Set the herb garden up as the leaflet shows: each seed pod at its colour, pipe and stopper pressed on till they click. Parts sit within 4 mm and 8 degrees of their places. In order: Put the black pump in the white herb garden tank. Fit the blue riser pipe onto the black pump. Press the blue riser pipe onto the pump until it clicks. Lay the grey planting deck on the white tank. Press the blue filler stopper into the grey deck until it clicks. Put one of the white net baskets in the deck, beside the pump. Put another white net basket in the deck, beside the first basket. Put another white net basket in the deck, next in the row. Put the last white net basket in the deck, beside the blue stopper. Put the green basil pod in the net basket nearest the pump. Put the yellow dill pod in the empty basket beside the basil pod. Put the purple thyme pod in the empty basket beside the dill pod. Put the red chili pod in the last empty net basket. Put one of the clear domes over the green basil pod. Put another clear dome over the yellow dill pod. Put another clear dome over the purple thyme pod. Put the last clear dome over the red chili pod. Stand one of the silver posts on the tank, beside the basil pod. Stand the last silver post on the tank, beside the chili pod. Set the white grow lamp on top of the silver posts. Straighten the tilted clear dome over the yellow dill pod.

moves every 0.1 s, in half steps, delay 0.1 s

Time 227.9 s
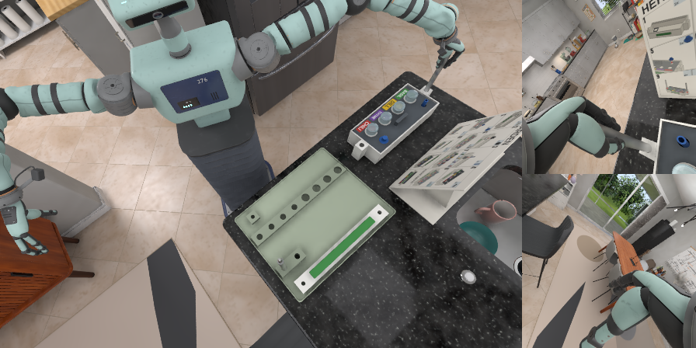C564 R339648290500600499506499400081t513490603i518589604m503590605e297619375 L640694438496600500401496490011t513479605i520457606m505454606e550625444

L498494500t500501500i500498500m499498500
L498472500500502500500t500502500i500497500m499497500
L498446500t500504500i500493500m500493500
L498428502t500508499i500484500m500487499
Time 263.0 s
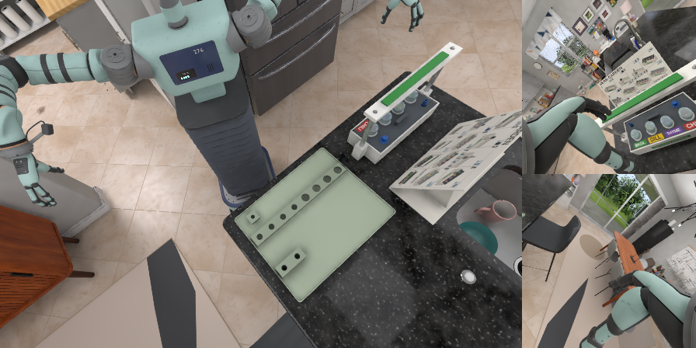C564 R334649320500600500506500400081t513490603i518589604m503590605e292619403 L585645436501600500415501552072t513503605i520418606m505418605e519611504

hold
hold
hold
hold
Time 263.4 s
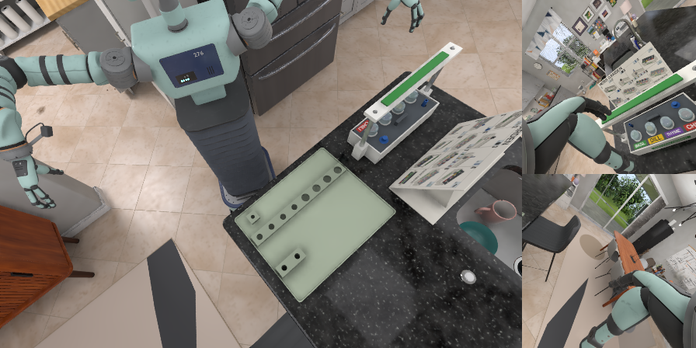C564 R333648322500600499506499400081t513490603i518589604m503590605e291619406 L584645437501600500415501552072t513503605i520418606m505418605e518611506

hold
L501526487503496497500t500498500i500501500m500502500e505512503
L503556493505492495500t500495500i500504500m500505500e505516505
L504578501505490493500i500504500m500505500e504508501
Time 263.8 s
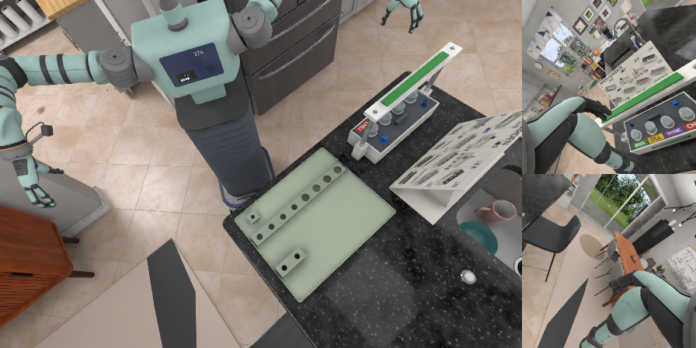C564 R333649321500600499506499400081t513490603i518589604m503590605e291619405 L585647436502600501414501551071t513503605i520419606m505419605e519612506

L505592503504488491500t499496500i500504500m500505500e507500494
L504598501506486490500t499499500i500499500m500501500e514498487
L503600497506486490500t500493500i500503500m500503500e522500479
L505600495506488490500t500499500i500501500m500501500e529504473
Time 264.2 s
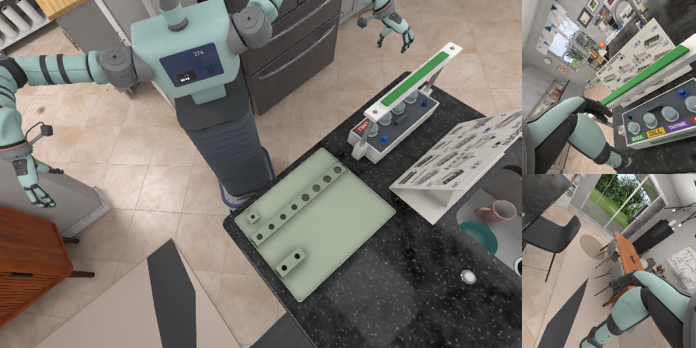C564 R333648321500600499506499400081t513490603i518589604m503590605e291619405 L586668436508600505410505543062t513498605i520423606m505424605e521613504

L505600493508488488500t500495500i500502500m500504500e539510465
L508596490508486488500t500501500i500501500m501500500e548518455
L515590486506486490500m500499500e553522442
L527578476505490493500e554528435
